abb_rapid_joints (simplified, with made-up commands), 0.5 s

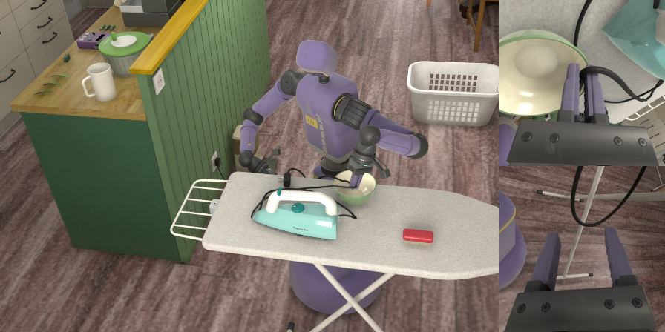R joints 38 41 -60 96 -66 59 -122, 279 1 763, -27 87 -41, 71 47 53, 44. L joints 142 101 -101 117 -85 105 97, 282 359 985, 30 -4 -95, 93 -19 30, 5. Torso joints 272. Camera 1345 1321 2194, -45 -65 -61, -77 63 -9
T_ROB_R: MoveAbsJ [38.5,40.5,-60.2,96.5,-66.2,58.6,-121.6], v10, fine, tool0;
T_ROB_R: g_MoveTo 43.6;
T_ROB_L: MoveAbsJ [141.6,101.2,-100.7,117.1,-85.0,104.9,96.6], v10, fine, tool0;
T_ROB_L: g_MoveTo 5.2;
Set_torso [272.4];

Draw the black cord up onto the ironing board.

T_ROB_R: MoveAbsJ [34.8,30.3,-61.2,81.7,-66.2,60.3,-137.8], v150, fine, tool0;
T_ROB_L: MoveAbsJ [141.7,101.1,-100.7,117.3,-85.0,104.9,96.7], v10, fine, tool0;
T_ROB_L: g_MoveTo 4.4;
